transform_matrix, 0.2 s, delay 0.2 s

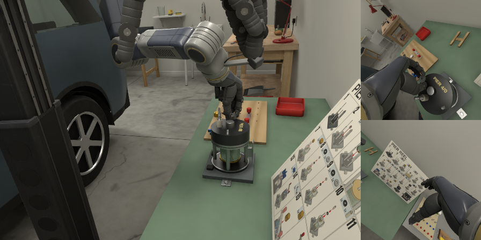R 369 -393 1248, 0 0 -100, 100 0 0, 96, tips 15 -12 123, 21 106 124, 4 106 125, -13 107 122, -28 104 102. L 450 17 993, 0 0 -100, -44 -90 0, 17, tips 14 -29 124, 24 -61 125, 6 -61 125, -10 -42 56, -22 -41 51. Base. Camera 389 -649 1288, -11 90 -42, 99 8 -8
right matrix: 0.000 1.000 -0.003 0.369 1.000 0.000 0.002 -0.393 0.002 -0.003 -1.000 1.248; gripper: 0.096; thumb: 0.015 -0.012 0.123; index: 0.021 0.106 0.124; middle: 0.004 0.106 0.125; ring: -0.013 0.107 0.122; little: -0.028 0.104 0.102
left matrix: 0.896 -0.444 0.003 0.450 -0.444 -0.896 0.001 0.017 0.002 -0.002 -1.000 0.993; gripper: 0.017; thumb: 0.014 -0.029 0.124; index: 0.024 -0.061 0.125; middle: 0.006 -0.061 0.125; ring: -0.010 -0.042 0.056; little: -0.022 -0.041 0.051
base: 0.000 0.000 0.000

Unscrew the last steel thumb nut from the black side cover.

right matrix: 0.000 1.000 -0.003 0.369 1.000 0.000 0.003 -0.393 0.003 -0.003 -1.000 1.248
left matrix: 0.960 -0.280 0.001 0.449 -0.280 -0.960 0.002 0.016 0.000 -0.002 -1.000 0.993; gripper: 0.002; thumb: 0.016 -0.040 0.122; index: 0.023 -0.056 0.124; middle: 0.006 -0.056 0.123; ring: -0.011 -0.042 0.056; little: -0.021 -0.042 0.051
